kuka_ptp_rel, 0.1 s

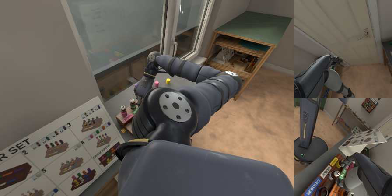R joints 110 133 -111 108 112 -90 -92, 174 -512 125, 0 0 -100, 35 94 0, 40, tips 17 19 125, 21 74 126, 7 74 125, -10 41 62, -21 40 56. L joints 104 67 -53 113 88 -108 43, 440 320 476, 0 0 -100, -100 0 0, 96, tips 15 12 123, 21 -106 124, 4 -106 125, -13 -107 122, -28 -104 102. Torso joints 710. Base. Head -77 46. Camera 68 -78 623, 16 -68 -72, -97 -22 0

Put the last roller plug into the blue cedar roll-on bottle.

R: PTP_REL {A1 0.36, A2 -3.52, A3 0.56, A4 -3.15, A5 1.09, A6 -0.69, A7 0.00}
R: GRIP(40.0)
R: SET_little({little_x -0.2, little_y 0.2, little_z 1.1})
L: PTP_REL {A1 0.03, A2 0.06, A3 0.04, A4 0.03, A5 0.05, A6 -0.02, A7 -0.01}
